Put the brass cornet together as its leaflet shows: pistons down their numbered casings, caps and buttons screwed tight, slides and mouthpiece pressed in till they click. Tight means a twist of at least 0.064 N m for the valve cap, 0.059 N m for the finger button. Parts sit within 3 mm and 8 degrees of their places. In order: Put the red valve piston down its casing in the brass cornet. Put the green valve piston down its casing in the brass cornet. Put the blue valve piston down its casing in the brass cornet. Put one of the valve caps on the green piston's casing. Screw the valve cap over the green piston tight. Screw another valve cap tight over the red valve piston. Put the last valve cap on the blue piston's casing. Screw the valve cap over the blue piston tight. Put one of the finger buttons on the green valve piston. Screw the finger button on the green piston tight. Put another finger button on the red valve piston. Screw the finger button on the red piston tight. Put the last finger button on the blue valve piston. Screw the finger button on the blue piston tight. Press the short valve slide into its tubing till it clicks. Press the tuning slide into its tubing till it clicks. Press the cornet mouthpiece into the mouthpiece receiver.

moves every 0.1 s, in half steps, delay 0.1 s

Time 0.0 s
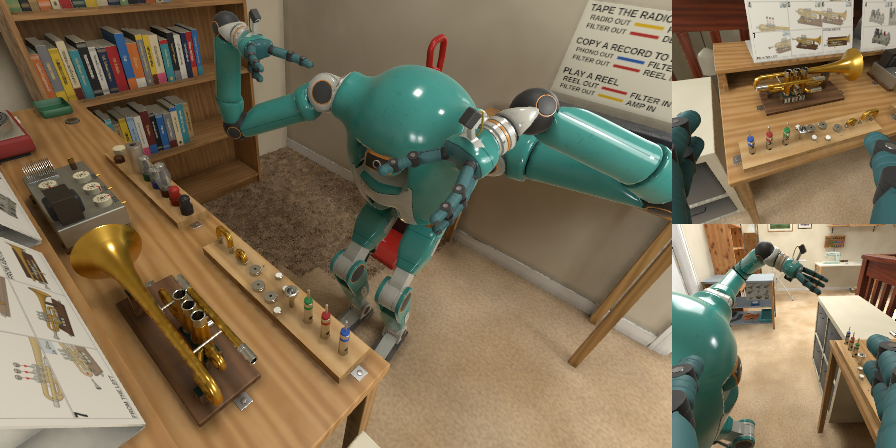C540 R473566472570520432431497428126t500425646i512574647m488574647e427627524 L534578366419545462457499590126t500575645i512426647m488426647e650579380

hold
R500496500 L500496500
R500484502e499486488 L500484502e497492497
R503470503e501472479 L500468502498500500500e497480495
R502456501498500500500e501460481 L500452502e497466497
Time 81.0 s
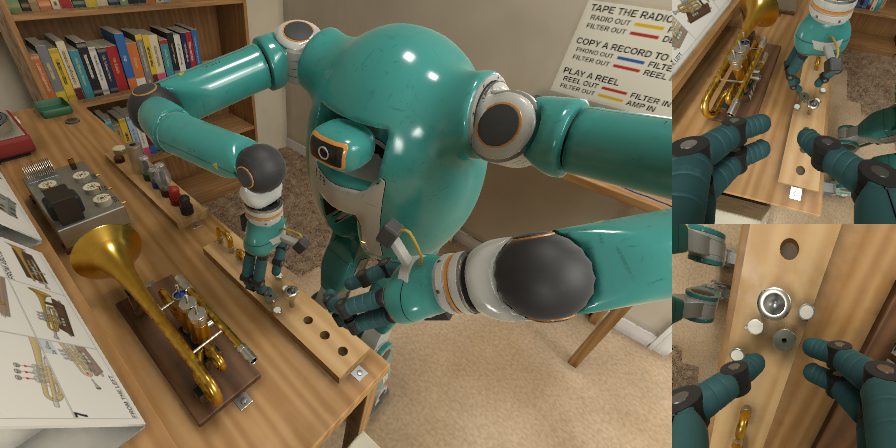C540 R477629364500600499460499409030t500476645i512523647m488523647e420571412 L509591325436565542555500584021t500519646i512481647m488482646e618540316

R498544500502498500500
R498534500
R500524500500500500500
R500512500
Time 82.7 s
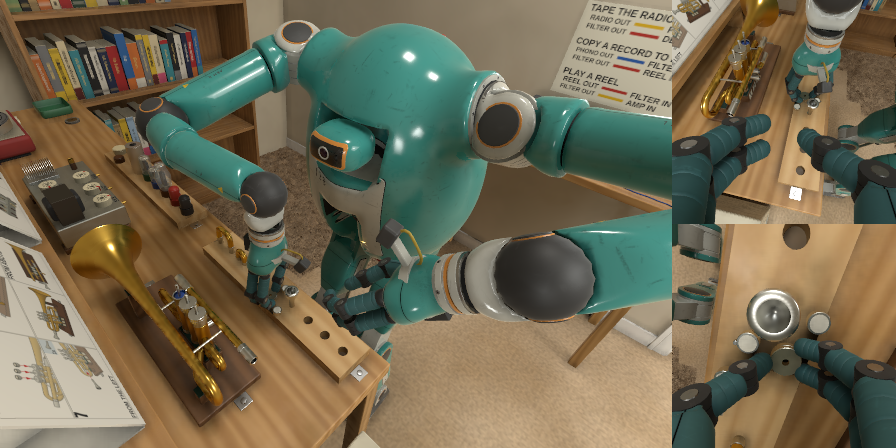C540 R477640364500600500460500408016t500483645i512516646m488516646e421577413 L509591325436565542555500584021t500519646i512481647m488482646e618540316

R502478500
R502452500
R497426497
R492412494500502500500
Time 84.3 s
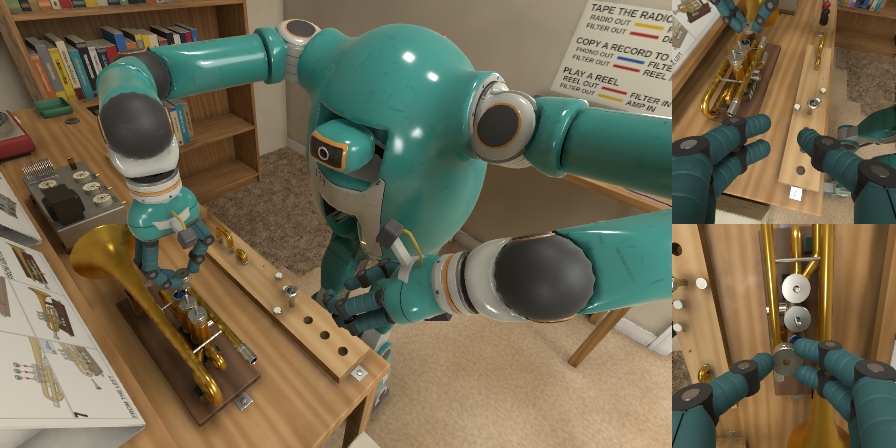C540 R448605343501600500431500428015t500483645i512516646m488516646e418556411 L509591325436565542555500584021t500519646i512481647m488482646e618540316

R500500500
hold
hold
R498504499
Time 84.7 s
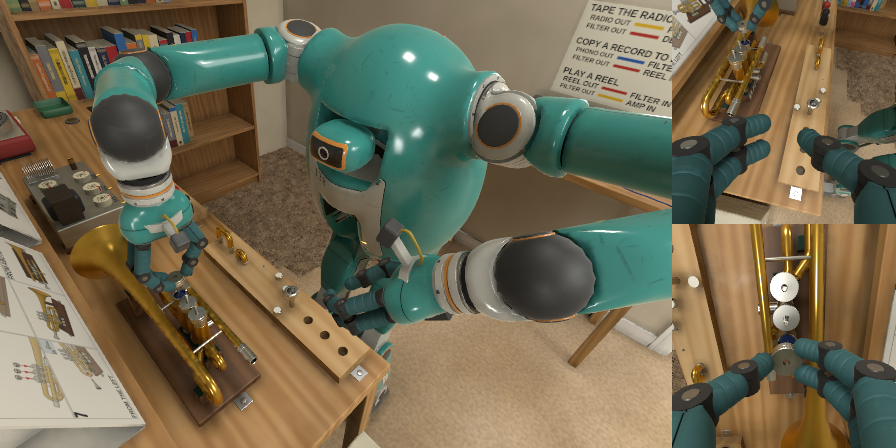C540 R447605342500600500431500428015t500483645i512516646m488516646e418556411 L509591325436565542555500584021t500519646i512481647m488482646e618539316

R498506499
R500510498
R500510498
R500510500
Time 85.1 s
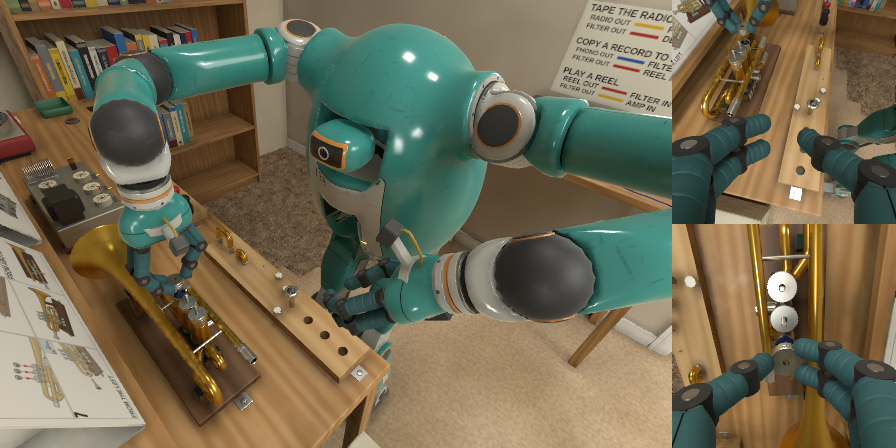C540 R446606342500600500431500428015t500483645i512516646m488516646e418556411 L509591325436565542555500584021t500519646i512481647m488482646e618540316

R500510500
R500512500
R500510500
R500510500
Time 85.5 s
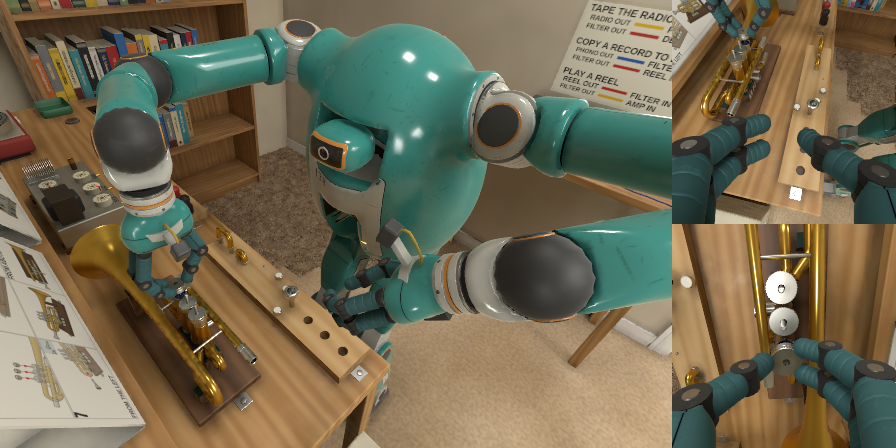C540 R446609342500600500431500428015t500483645i512516646m488516646e418557411 L509591325436565542555500584021t500519646i512481647m488482646e618540316

R500512500
R500512500
R500512500
R500510500
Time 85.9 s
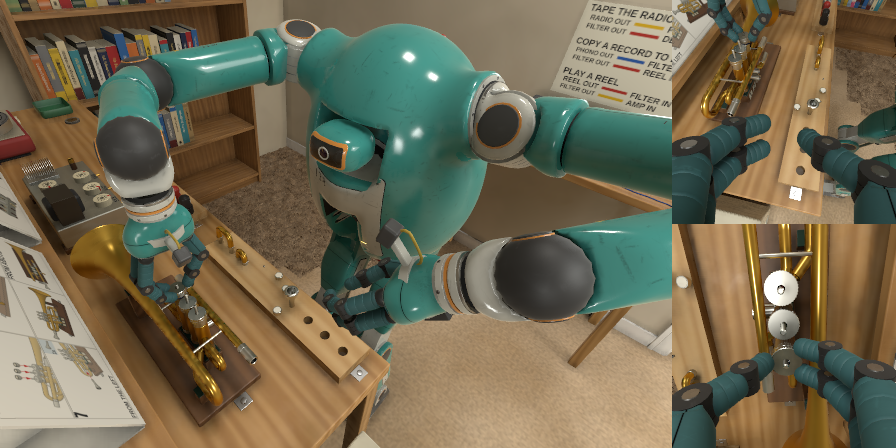C540 R446611342500600500431500428015t500483645i512516646m488516646e418559411 L509591325436565542555500584021t500519646i512481647m488482646e618540316

R500510500
R500506500
hold
R500500500
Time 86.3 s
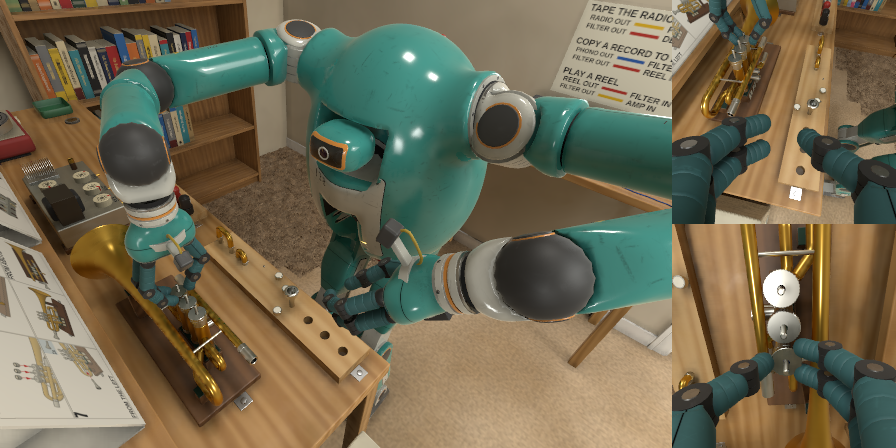C540 R446613342500600500431500428015t500483645i512516646m488515646e418560411 L509591325436565542555500584021t500519646i512481647m488482646e618540316

hold
Rt500508497m500493498
Rt500504499i500497499m500497499
Rt500499500i500501500m500501500
Rt500498500i500502500m500502500
Rt500497500i500503500m500503500
Rt500496500i500504500m500504500
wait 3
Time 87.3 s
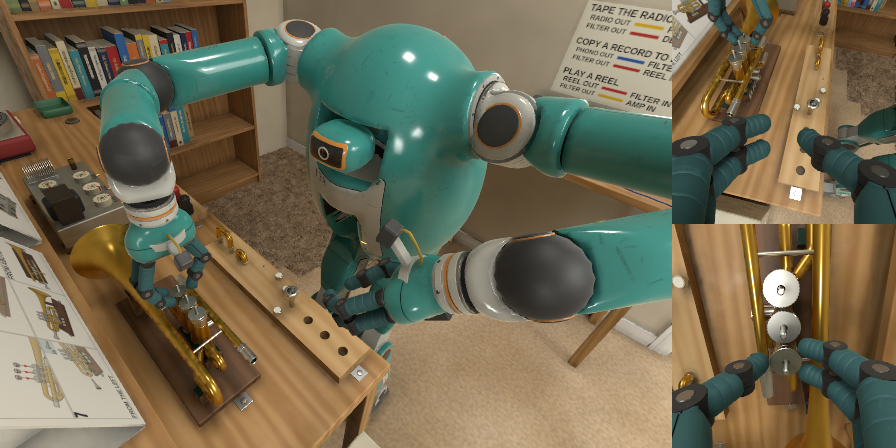C540 R446613342500600500431500428024t500479646i512520646m488520646e418560411 L509591325436565542555500584021t500519646i512481647m488482646e618540316

R482502502i500501500m500501500
R462506505
R483506488
R529502458
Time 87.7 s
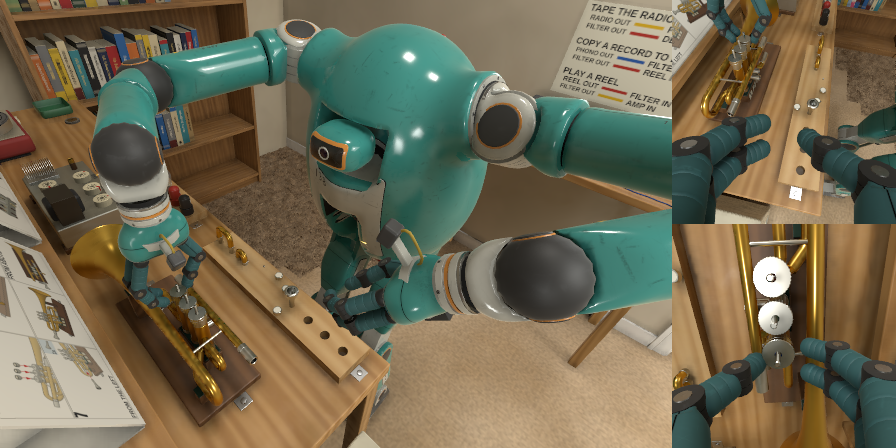C540 R443613342500600500431500428027t500477646i512521647m488521646e417560412 L509591325436565542555500584021t500519646i512481647m488482646e618540316

R557500463
R555500498t500507498
R513500542t500503499
R459500566t500501500e455498561
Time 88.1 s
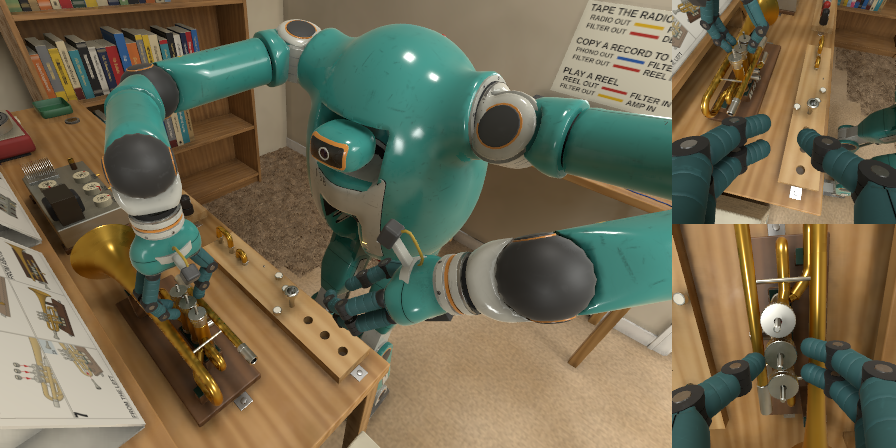C540 R451614338500600501431500428027t500477646i512522647m488521646e421561407 L509591324436564542555500584021t500519646i512481647m488482646e618540316

R439502546
R450500498t500499500i500494499m500495499
R493502454
R540500436i500498500m500499500
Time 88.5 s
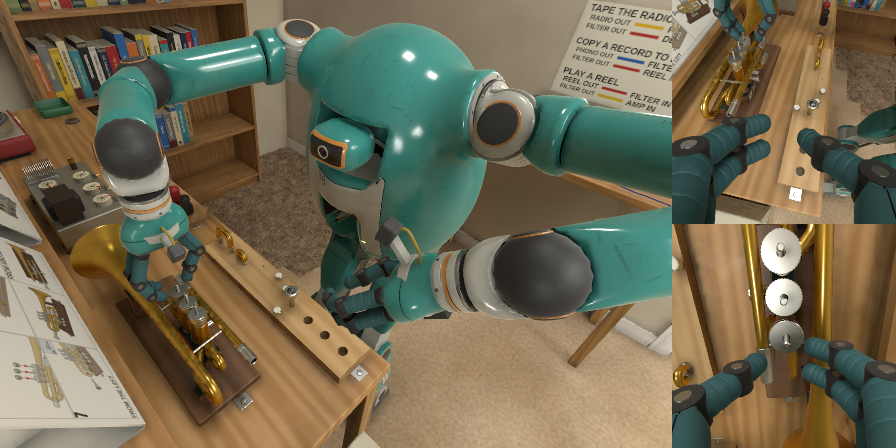C540 R441613345500600500431500428028t500478645i512523647m488522647e416560415 L509591325436565542555500584021t500519646i512481647m488482646e618540316

R559498463
R550498502t500507499
R509500543t500503500i500501500
R460500564t500501500m500501500
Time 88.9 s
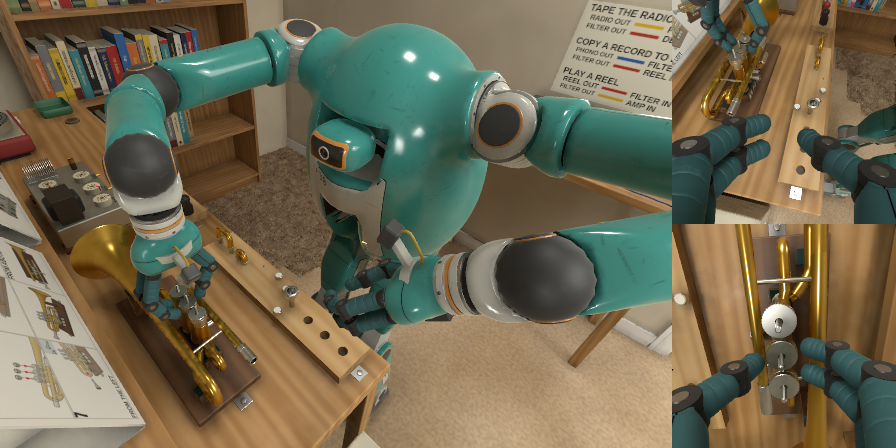C540 R451613338500600501431500428028t500476645i512522647m488521646e422561407 L509591324436564542555500584021t500519646i512481647m488482646e618540316

R441504546i500495499m500496499
R450502498m500495499
R491500457i500494499m500498500e521490468
R538500437i500498499e543488442
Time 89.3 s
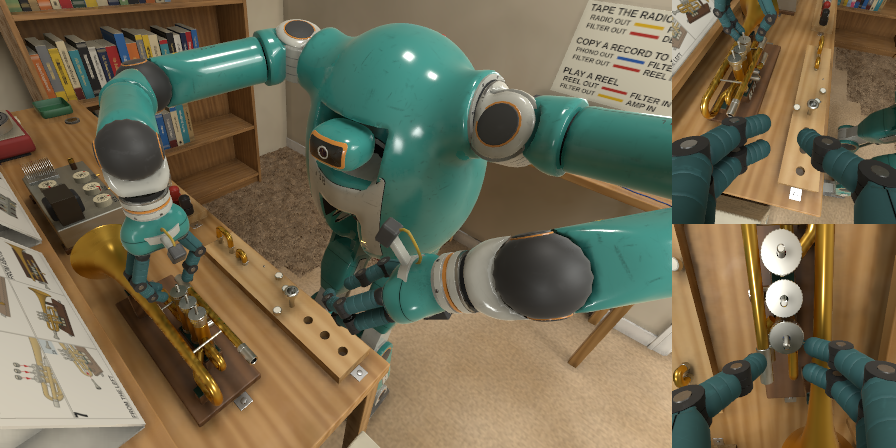C540 R441614345500600500431500428028t500477645i512523647m488522647e416561415 L509591325436565542555500584021t500519646i512481647m488482646e618540316

R558500461
R550498502t500507499i500501500
R511500545
R459500566t500501500
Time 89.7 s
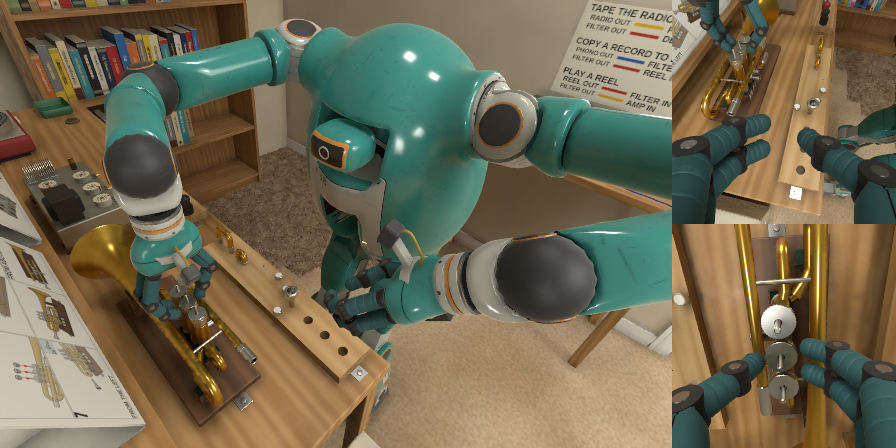C540 R451614338500600501431500428028t500476646i512521646m488521647e422560407 L509591324436564542555500584021t500519646i512481647m488482646e618540316

R439502546i500494499
R450500496
R493500454i500494499
R538500437i500499500
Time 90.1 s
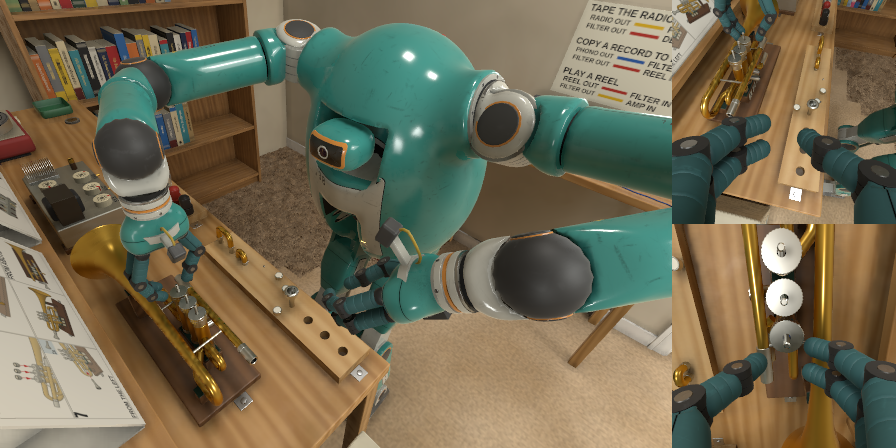C540 R441613345500600500431500428027t500478646i512523647m488522647e416561415 L509591325436565542555500584021t500519646i512481647m488482646e618540316

R559500463
R550502502
R511502543t500503499
R458498564t500501500e453496559
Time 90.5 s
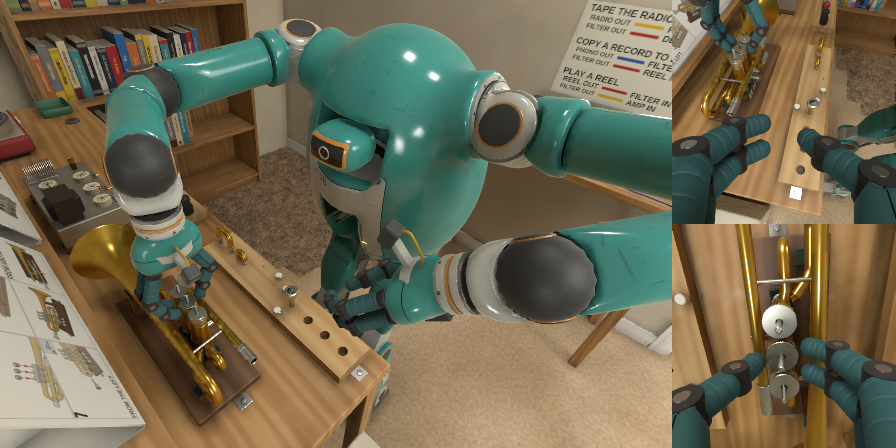C540 R451614338500600501431500428028t500477646i512522647m488522647e422561407 L509591324436564542555500584021t500519646i512481647m488482646e618540316

R439502546i500495499
R450502498i500494499
R493500456
R538500437i500498500
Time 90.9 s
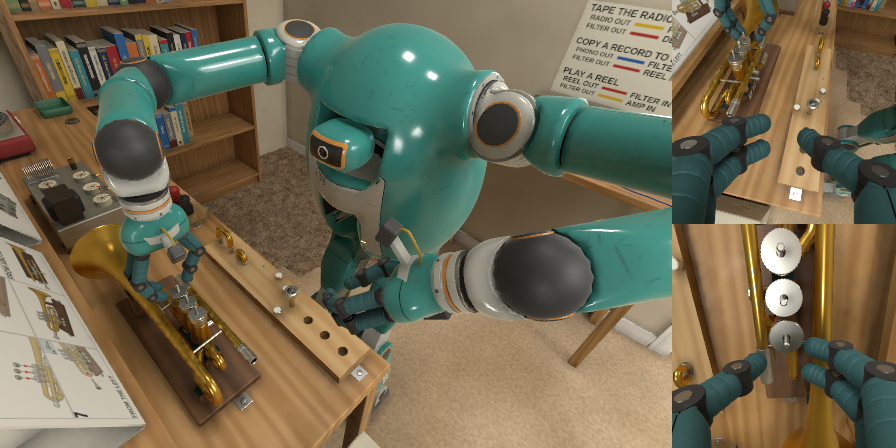C540 R441614345500600500431500428028t500477646i512523647m488522647e416560415 L509591325436565542555500584021t500519646i512481647m488482646e618540316

R558500461
R550500502i500501500
R509500543t500503499
R458500564
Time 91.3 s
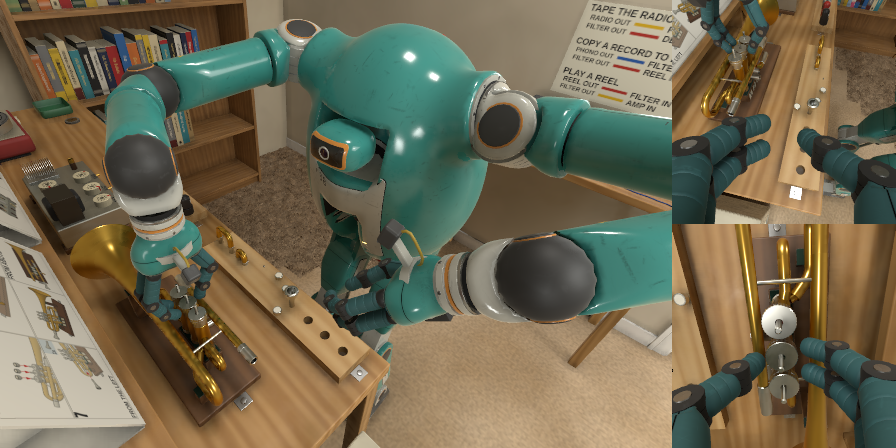C540 R451614338500600501431500428028t500477646i512522647m488522647e422561407 L509591324436564542555500584021t500519646i512481647m488482646e618540316

R441504546t500500499i500495499
R452500498m500496499
R493500454t500499500i500494498
R538500437i500498499e543490442
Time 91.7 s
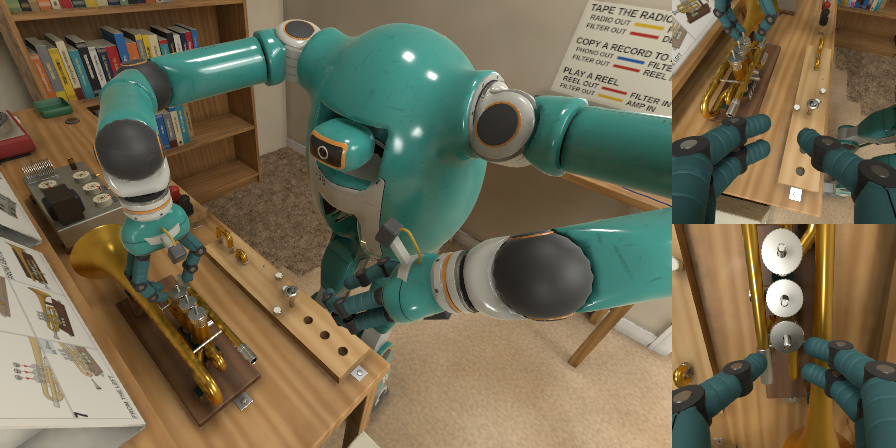C540 R442613345500600500431500428028t500478645i512523647m488522647e416561415 L509591325436565542555500584021t500519646i512481647m488482646e618540316

R559500463
R550500502t500506499i500501500
R509500543
R458500564t500501500
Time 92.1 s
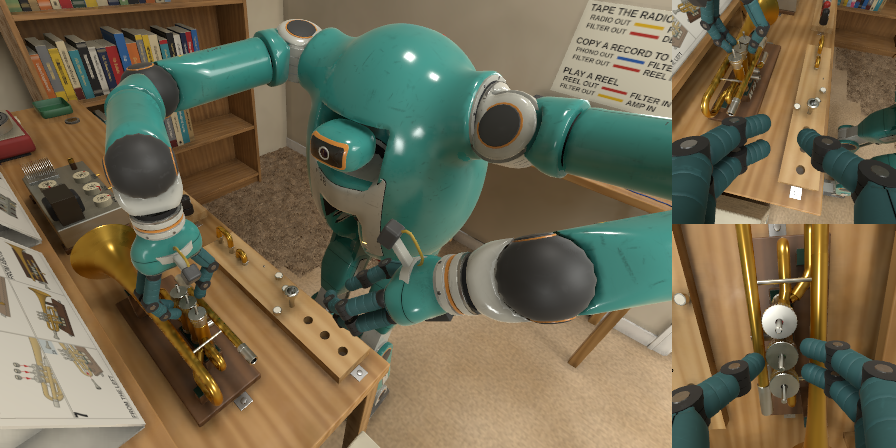C540 R451614338500600501431500428028t500476645i512522646m488522647e422560407 L509591324436564542555500584021t500519646i512481647m488482646e618540316

R441504546i500495499
R452502498
R491500457i500494499
R536500437i500498500
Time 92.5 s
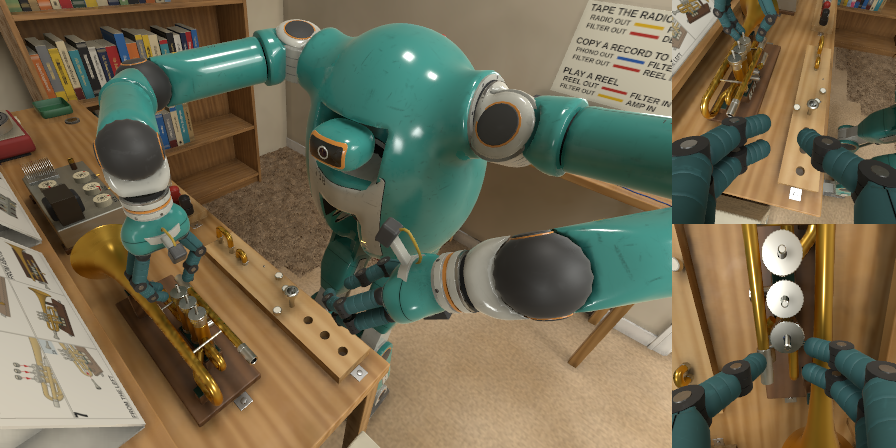C540 R442614345500600500431500428028t500477645i512523646m488522647e416561415 L509591325436565542555500584021t500519646i512481647m488482646e618540316

R558500461
R552500501t500506499e510496489
R511500543t500503499i500501500
R459498566
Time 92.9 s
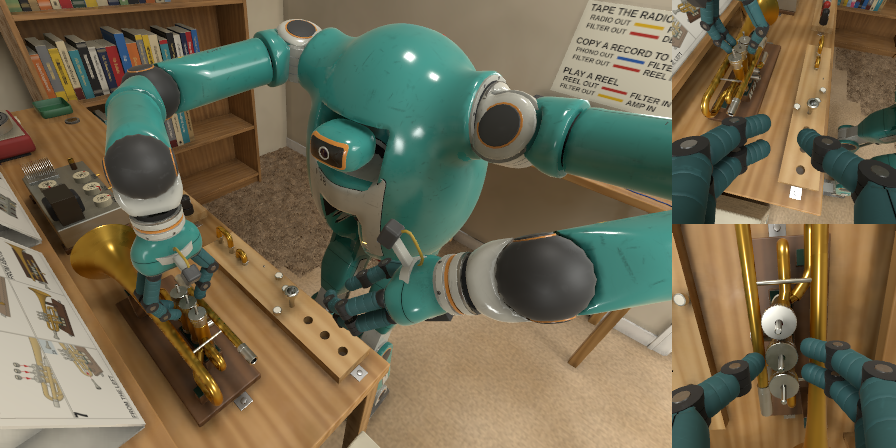C540 R451614338500600501431500428028t500476646i512522647m488522647e422561407 L509591324436564542555500584021t500519646i512481647m488482646e618540316

R457504544502492500500i500495499
R490502492502480500500i500494499
R512500472502474500500t500499500i500491498
R510500481502472500500i500492499
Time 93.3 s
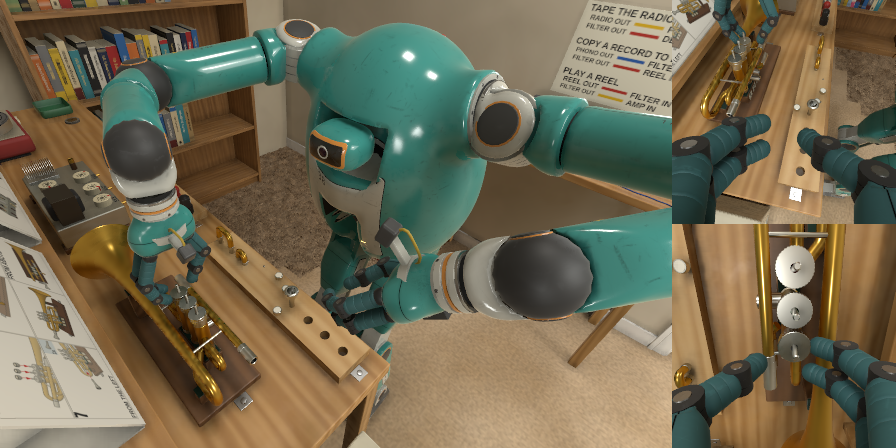C540 R445614344500600500436500423029t500478645i512526647m488522647e417561413 L509591325436565542555500584021t500519646i512481647m488482646e618540316

R501500496500480500500i500497500
Ri500500501
Ri500501500
hold
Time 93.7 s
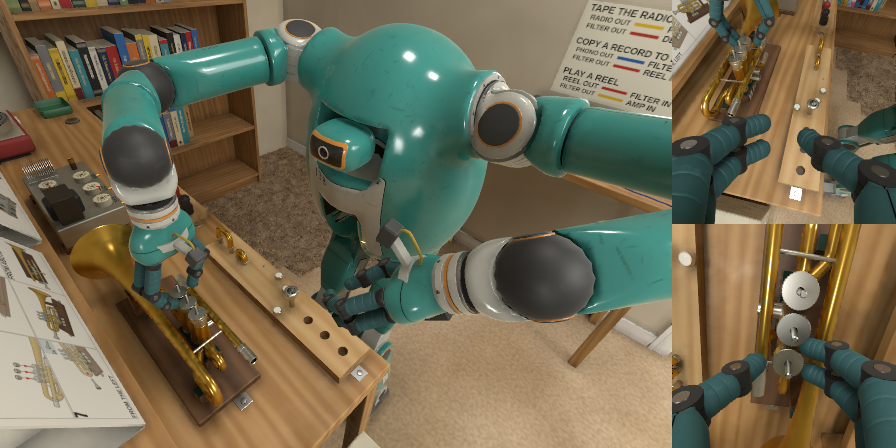C540 R446613342500600500447500415027t500477645i512521647m488522647e418560411 L509591325436565542555500584021t500519646i512481647m488482646e618540316

Rt500501501i500499500m500498500
Rt500504500i500499500m500495500
Rm500495500
Rt500505500m500495500
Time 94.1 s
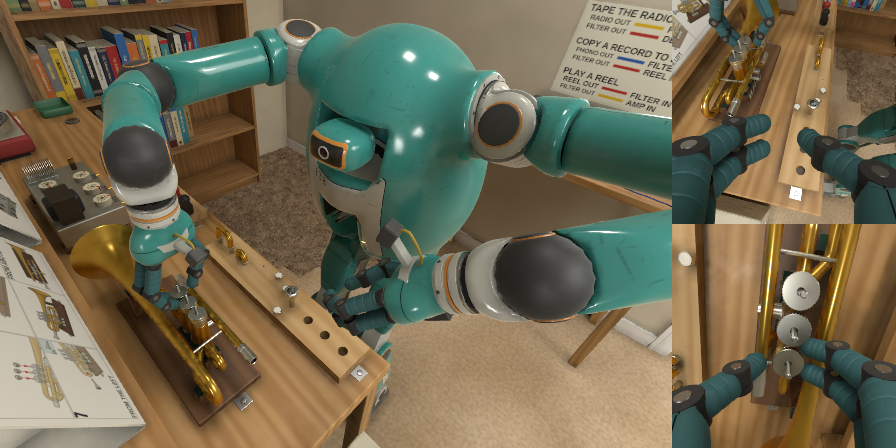C540 R447613342500600500447500415025t500478646i512521647m488520647e418560411 L509591325436565542555500584021t500519646i512481647m488482646e618540316

R500500500t500505500m500500499
Rt500505500m500500499
Rt500502500
Rt500503499i500496499m500494499
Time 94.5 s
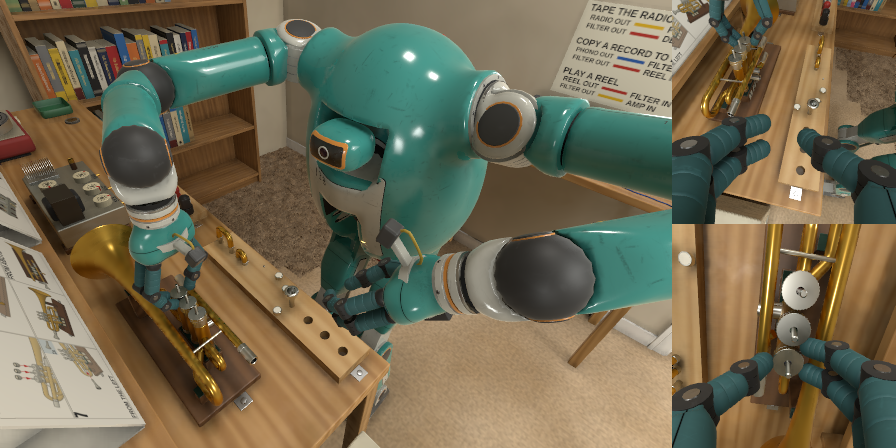C540 R447613342500600500447500415019t500483646i512521647m488519647e418560411 L509591325436565542555500584021t500519646i512481647m488482646e618540316

Rt500506497i500493498m500491498
Rt500510495i500490497m500489497
Ri500492498
R502500500500510500500t500510496
R502500500500526500500t500509497i500494498
R502500500500536500500t500506498i500496499m500494498
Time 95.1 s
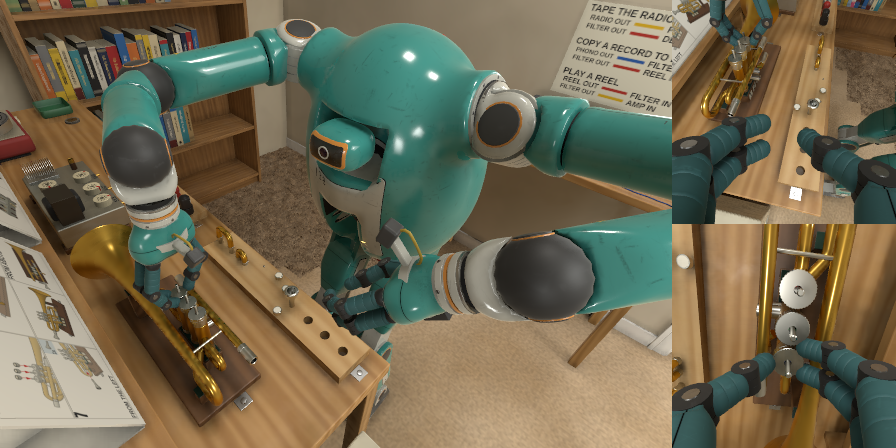C540 R446613342500600500440500420016t500484645i512518646m488517646e418561411 L509591325436565542555500584021t500519646i512481647m488482646e618540316

R502500500500538500500t500507498m500493498
R502500500500540500500t500508497i500496499m500492498
R502500500500540500500t500510496i500495498m500491497
R500500500500528500500i500494498m500490497
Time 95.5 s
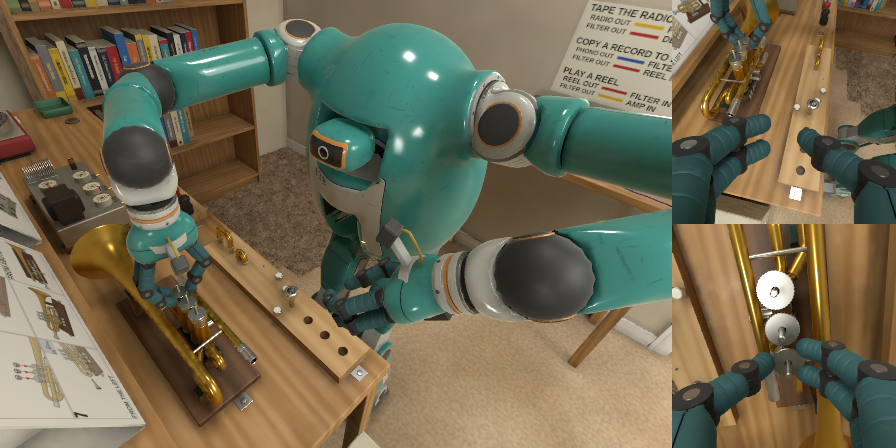C540 R447613342500600500422500438016t500484645i512518646m488517647e419561411 L509591325436565542555500584021t500519646i512481647m488482646e618540316

R500500500
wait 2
Rt500506498i500496499m500494499
R500496500t500502500i500499500m500499500
R500482500t500499500i500501500m500501500
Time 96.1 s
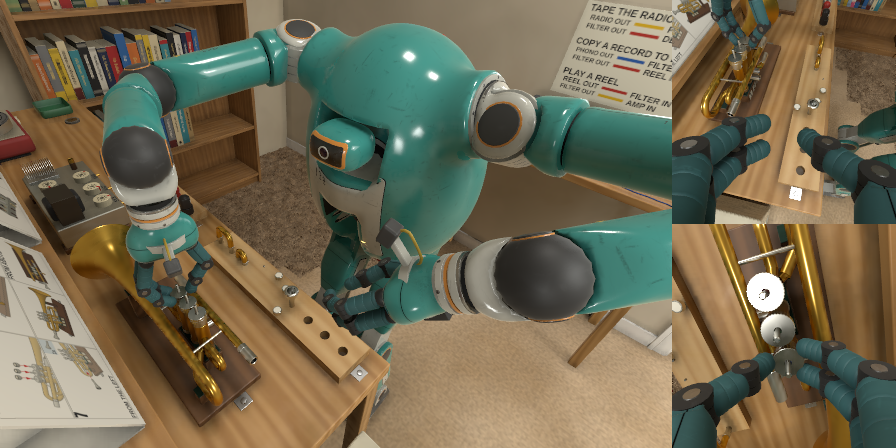C540 R447613342500600500417500444016t500484645i512518646m488517647e419562411 L509591325436565542555500584021t500519646i512481647m488482646e618540316

R502468501t500498500i500502500m500502500e498476499
R508452506
R514452515500496500500t500497500i500501500
R536466536500486500500t500497500
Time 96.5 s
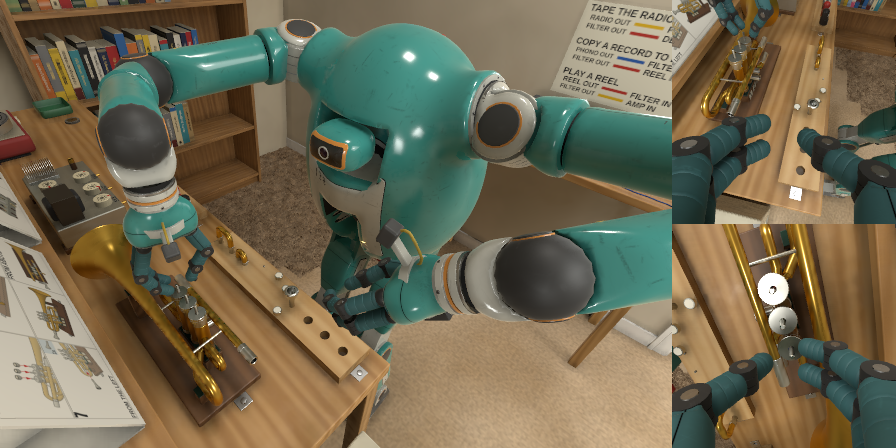C540 R448606343500600500417500444020t500482645i512520646m488519647e418557411 L509591325436565542555500584021t500519646i512481647m488482646e618540316

R557488562500478500500
R568502574500474500500
R568508574500474500500
R567520570501474498500
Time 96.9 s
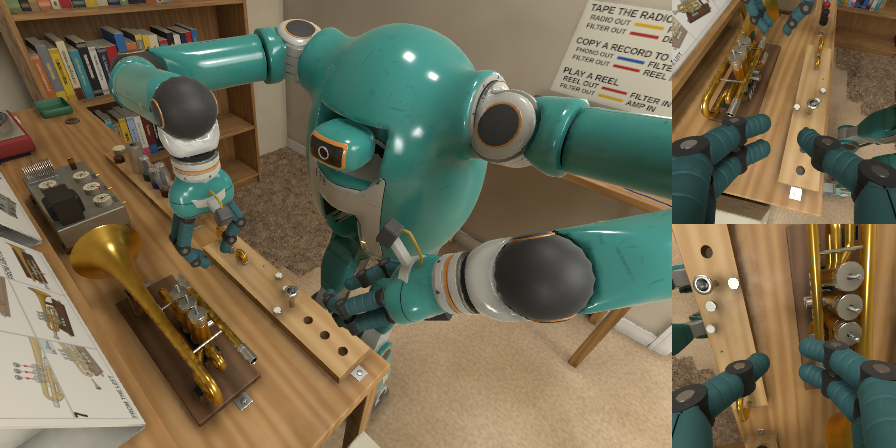C540 R460603356499600499427499431023t500480645i512520646m488519647e415557415 L509591325436565542555500584021t500519646i512481647m488482646e618540316

R565534568501476498500
R557554562502486500500
R549566554e503538503
R541572541e505540503
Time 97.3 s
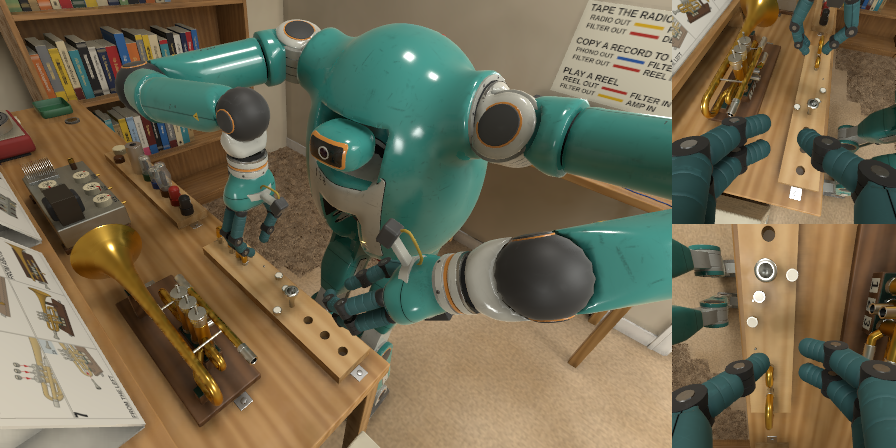C540 R473612371499600499437499422023t500480645i512520646m488519647e415563417 L509591325436565542555500584021t500519646i512481647m488482646e618540316

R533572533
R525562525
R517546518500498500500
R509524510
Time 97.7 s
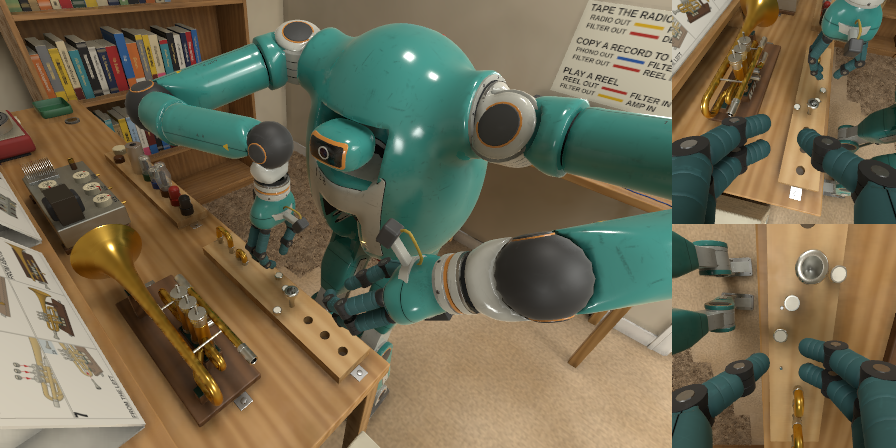C540 R479626377500600500437500422023t500480645i512520646m488519647e416572417 L509591325436565542555500584021t500519646i512481647m488482646e618540316

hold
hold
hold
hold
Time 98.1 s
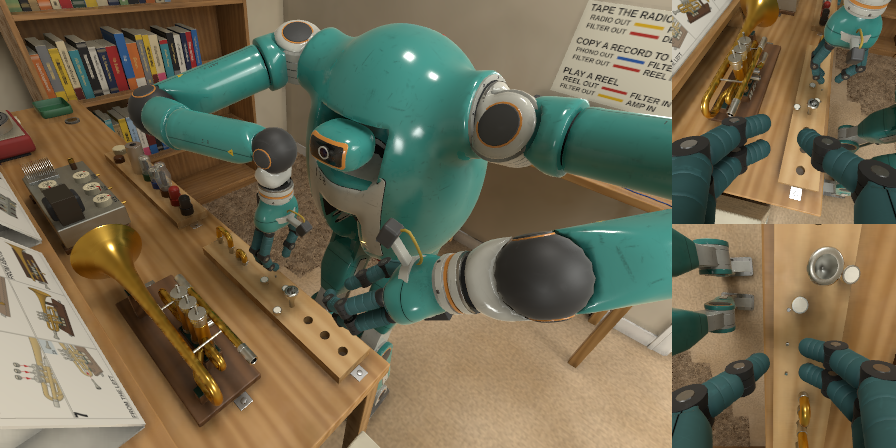C540 R480628378500600500438500422023t500480645i512520646m488519647e416574418 L509591325436565542555500584021t500519646i512481647m488482646e618540316

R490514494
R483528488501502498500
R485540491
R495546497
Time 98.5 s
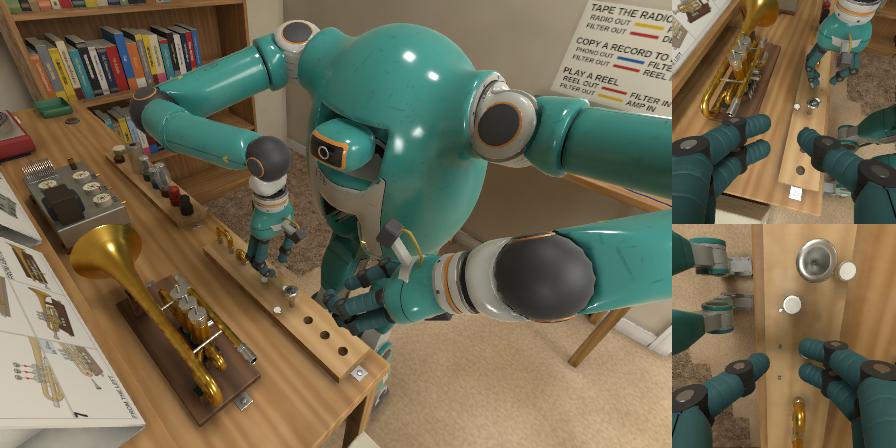C540 R478632376501600500437501422023t500480645i512520646m488519647e416575419 L509591325436565542555500584021t500519646i512481647m488482646e618540316

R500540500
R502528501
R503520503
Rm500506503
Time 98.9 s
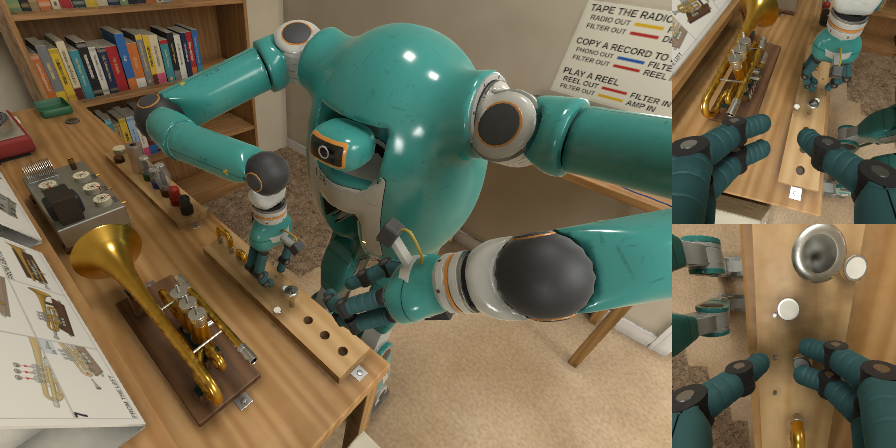C540 R478638376500600500437500422020t500480645i512520646m488513643e416579420 L509591325436565542555500584021t500519646i512481647m488482646e618540316

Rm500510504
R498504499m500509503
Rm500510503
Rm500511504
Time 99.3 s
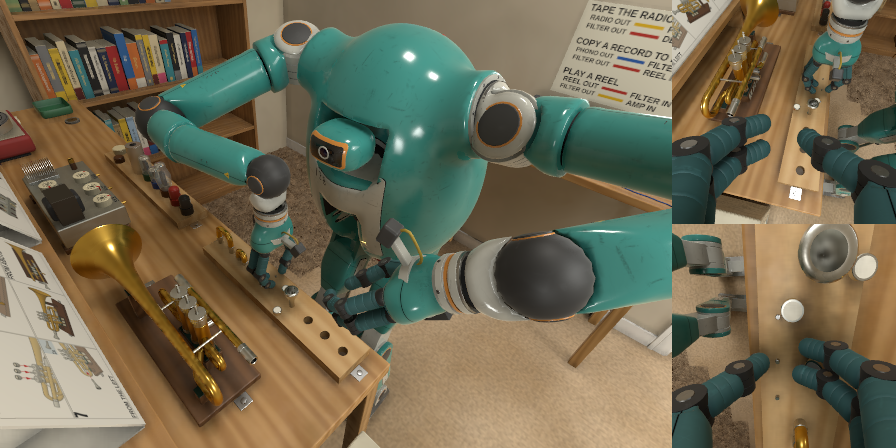C540 R478639377501600500437500422020t500480645i512520646m488514645e417580421 L509591325436565542555500584021t500519646i512481647m488482646e618540316

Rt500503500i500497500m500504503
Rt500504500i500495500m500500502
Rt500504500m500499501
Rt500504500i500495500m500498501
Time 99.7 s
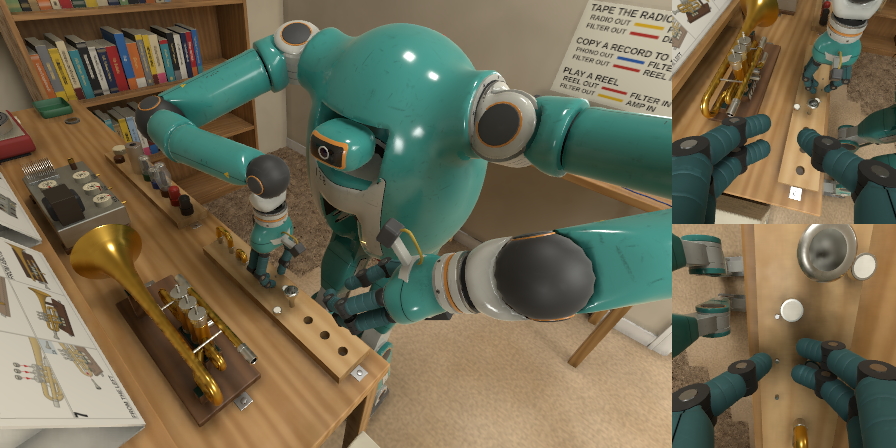C540 R478639376501600500437500422014t500483645i512516646m488512645e417580421 L509591325436565542555500584021t500519646i512481647m488482646e618540316

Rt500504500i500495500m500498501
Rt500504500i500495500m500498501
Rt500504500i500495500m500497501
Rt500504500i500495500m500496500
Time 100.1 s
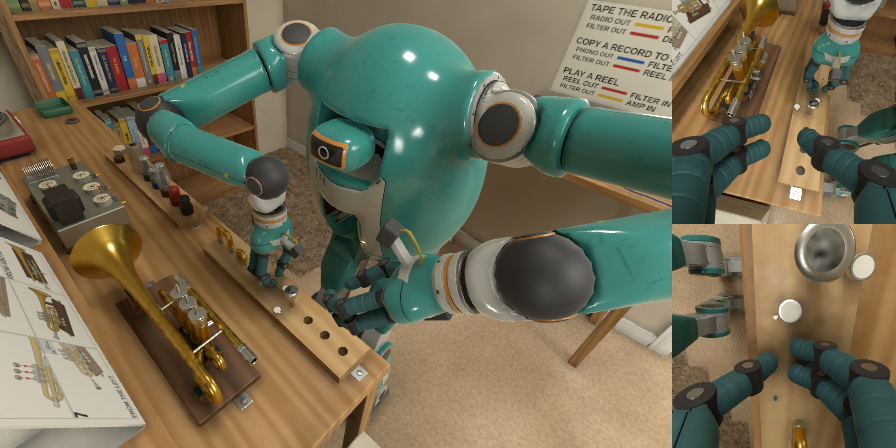C540 R477639376501600500437500422007t500487645i512512647m488510646e417580421 L509591325436565542555500584021t500519646i512481647m488482646e618540316

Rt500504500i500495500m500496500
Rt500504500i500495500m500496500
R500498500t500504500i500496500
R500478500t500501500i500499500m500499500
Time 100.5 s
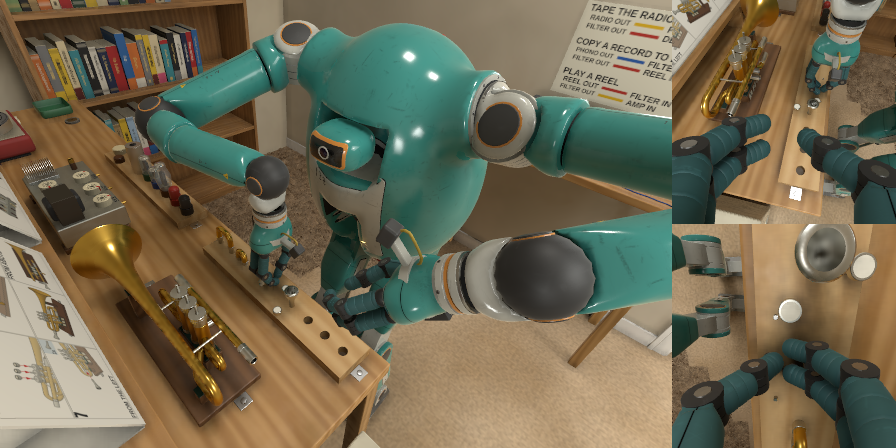C540 R477639376501600500437501422000t500491645i512506647m488505646e417580421 L509591325436565542555500584021t500519646i512481647m488482646e618540316

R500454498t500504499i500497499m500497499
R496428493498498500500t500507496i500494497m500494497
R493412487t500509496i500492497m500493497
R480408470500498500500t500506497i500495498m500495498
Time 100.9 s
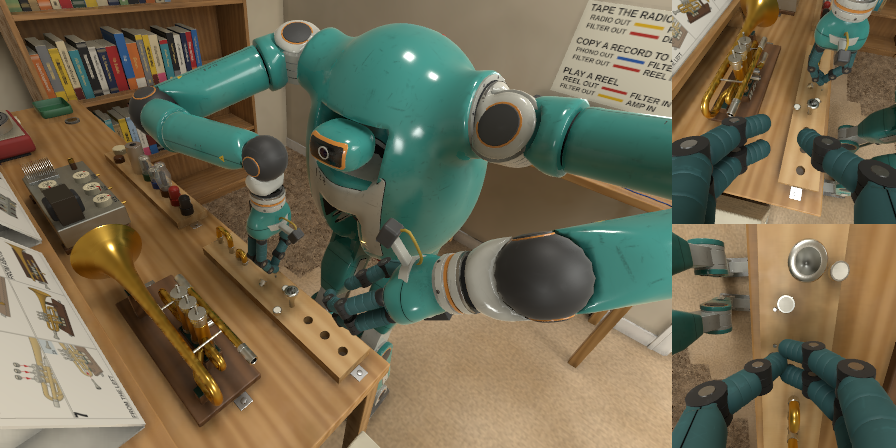C540 R477628375501600499438500422000t500495644i512503646m488503646e416575420 L509591325436565542555500584021t500519646i512481647m488482646e618540316

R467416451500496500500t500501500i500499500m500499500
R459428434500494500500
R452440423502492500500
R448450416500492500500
